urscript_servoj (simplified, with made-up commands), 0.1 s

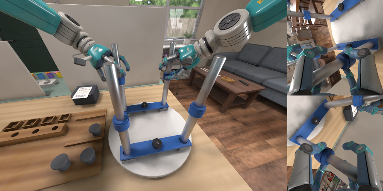R joints 94 57 -121 103 -29 -4 173, 535 -160 1019, 46 60 -66, 84 -6 54, 51, tips 0 -34 124, 31 0 123, 0 31 123, -35 0 124. L joints 92 28 -118 60 2 55 119, 512 23 1019, -24 -72 -65, -54 66 -53, 52, tips 0 33 124, 32 0 123, 0 -32 123, -35 0 124. Torso joints 562. Base. Head -8 36. Camera 163 -12 1172, 80 -11 -59, -14 -99 0
right: servoj([1.6389, 0.9997, -2.1139, 1.8012, -0.5052, -0.0778, 3.0268])
right: rq_move(151)
right: set_thumb([0.000, -0.034, 0.124])
right: set_index([0.031, 0.000, 0.123])
right: set_middle([0.000, 0.031, 0.123])
right: set_ring([-0.035, 0.000, 0.124])
left: servoj([1.6117, 0.4933, -2.0591, 1.0478, 0.0314, 0.9533, 2.0710])
left: rq_move(151)
left: set_thumb([0.000, 0.033, 0.124])
left: set_index([0.032, 0.000, 0.123])
left: set_middle([0.000, -0.032, 0.123])
left: set_ring([-0.035, 0.000, 0.124])
set_torso([0.562])
set_base([0.000, 0.000, 0.0000])
set_head([-0.1384, 0.6286])

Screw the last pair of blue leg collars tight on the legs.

right: servoj([1.6619, 0.9878, -2.1429, 1.8117, -0.4736, -0.1114, 3.0312])
right: rq_move(193)
right: set_thumb([0.000, -0.022, 0.120])
right: set_index([0.017, 0.000, 0.118])
right: set_middle([0.000, 0.017, 0.117])
right: set_ring([-0.018, 0.000, 0.118])
left: servoj([1.6091, 0.4874, -2.0566, 1.0368, 0.0252, 0.9651, 2.0585])
left: rq_move(188)
left: set_thumb([0.000, 0.022, 0.120])
left: set_index([0.019, 0.000, 0.118])
left: set_middle([0.000, -0.019, 0.118])
left: set_ring([-0.017, 0.000, 0.118])
